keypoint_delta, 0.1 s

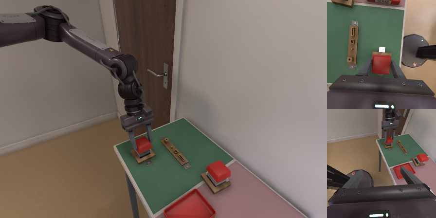R -51 309 89, -17 65 74, 95 -10 31, 110. L -71 456 442, 17 95 -26, -84 0 -55, 55. Camera 529, 1 56 83, 100 -2 0

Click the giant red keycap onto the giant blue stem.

R500500500500500500500500500 L500512500507501504492501495
